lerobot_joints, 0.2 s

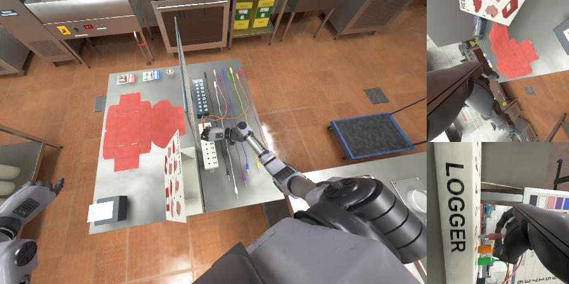R joints 3 16 82 102 -53 -148, 539 -186 77, 87 27 -41, -10 92 38, 1, tips 13 34 108, 22 55 109, 5 45 62, -12 43 55, -28 40 50. L joints 3 55 123 49 -59 -72, 546 431 353, 76 41 -49, -28 90 33, 71, tips 15 12 123, 26 -104 124, 5 -44 74, -11 -40 66, -27 -37 59. Torso joints 559. Base. Head -34 69. Camera 206 -32 843, 30 -20 -93, -57 -82 0
{"right_j1.pos": 3.1, "right_j2.pos": 15.5, "right_j3.pos": 81.5, "right_j4.pos": 102.2, "right_j5.pos": -52.5, "right_j6.pos": -148.4, "right_grip.pos": 1, "right_thumb_x.pos": 13.3, "right_thumb_y.pos": 34.2, "right_thumb_z.pos": 108.4, "right_index_x.pos": 21.6, "right_index_y.pos": 55.2, "right_index_z.pos": 109.3, "right_middle_x.pos": 5.0, "right_middle_y.pos": 45.2, "right_middle_z.pos": 61.8, "right_ring_x.pos": -11.8, "right_ring_y.pos": 43.0, "right_ring_z.pos": 55.0, "right_little_x.pos": -27.8, "right_little_y.pos": 40.2, "right_little_z.pos": 50.5, "left_j1.pos": 3.3, "left_j2.pos": 55.2, "left_j3.pos": 123.4, "left_j4.pos": 48.7, "left_j5.pos": -58.8, "left_j6.pos": -72.4, "left_grip.pos": 74, "left_thumb_x.pos": 15.0, "left_thumb_y.pos": 12.3, "left_thumb_z.pos": 123.0, "left_index_x.pos": 25.8, "left_index_y.pos": -104.4, "left_index_z.pos": 124.5, "left_middle_x.pos": 5.0, "left_middle_y.pos": -43.6, "left_middle_z.pos": 74.2, "left_ring_x.pos": -11.3, "left_ring_y.pos": -40.1, "left_ring_z.pos": 66.2, "left_little_x.pos": -27.0, "left_little_y.pos": -37.3, "left_little_z.pos": 59.4, "t1.pos": 558.7, "forward.pos": 0.0, "left.pos": 0.0, "turn_left.pos": 0.0, "pan.pos": -34.4, "tilt.pos": 68.8}

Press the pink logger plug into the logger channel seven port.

{"right_j1.pos": 3.2, "right_j2.pos": 15.6, "right_j3.pos": 81.0, "right_j4.pos": 102.6, "right_j5.pos": -52.6, "right_j6.pos": -148.9, "right_grip.pos": 0, "right_thumb_x.pos": 16.3, "right_thumb_y.pos": 44.2, "right_thumb_z.pos": 103.4, "right_index_x.pos": 20.6, "right_index_y.pos": 46.2, "right_index_z.pos": 104.3, "right_middle_x.pos": 5.0, "right_middle_y.pos": 45.2, "right_middle_z.pos": 62.8, "right_ring_x.pos": -11.6, "right_ring_y.pos": 42.5, "right_ring_z.pos": 55.5, "right_little_x.pos": -27.5, "right_little_y.pos": 40.0, "right_little_z.pos": 50.8, "left_j1.pos": 3.3, "left_j2.pos": 55.2, "left_j3.pos": 123.4, "left_j4.pos": 48.7, "left_j5.pos": -58.8, "left_j6.pos": -72.4, "left_grip.pos": 75, "left_thumb_x.pos": 15.0, "left_thumb_y.pos": 12.0, "left_thumb_z.pos": 123.1, "left_index_x.pos": 25.9, "left_index_y.pos": -104.4, "left_index_z.pos": 124.4, "left_middle_x.pos": 5.0, "left_middle_y.pos": -44.0, "left_middle_z.pos": 74.1, "left_ring_x.pos": -11.1, "left_ring_y.pos": -39.4, "left_ring_z.pos": 66.4, "left_little_x.pos": -26.9, "left_little_y.pos": -37.4, "left_little_z.pos": 59.3, "t1.pos": 558.7, "forward.pos": 0.1, "left.pos": -0.1, "turn_left.pos": 0.0, "pan.pos": -34.4, "tilt.pos": 68.8}
